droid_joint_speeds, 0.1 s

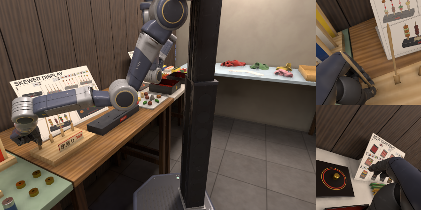R joints 99 3 26 120 45 -87 -47, 41 -560 253, 15 -31 -94, 40 -85 34, 96, tips 15 -12 123, 21 106 124, 4 106 125, -13 107 122, -28 104 102. L joints 6 35 4 47 36 -66 -44, 593 148 63, -16 -27 -95, -86 50 0, 0, tips 15 -40 124, 17 -54 126, 6 -44 69, -10 -40 61, -21 -40 55. Torso joints 690. Base. Camera 200 857 497, -12 -91 -39, -99 13 -1

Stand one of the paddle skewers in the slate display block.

[0.00, 0.00, 0.00, 0.00, 0.00, 0.00, 0.00, 0.00, 0.000, 0.000, 0.000, 0.000, 0.000, 0.000, 0.000, 0.000, 0.000, 0.000, 0.000, 0.000, 0.000, 0.000, 0.000, 0.00, -0.01, -0.02, 0.22, -0.04, -0.16, 0.14, 1.00, 0.000, 0.000, 0.000, 0.000, 0.000, 0.000, 0.000, 0.000, -0.010, 0.000, 0.000, 0.000, 0.000, 0.000, 0.000, 0.000, 0.000, 0.000, 0.00]
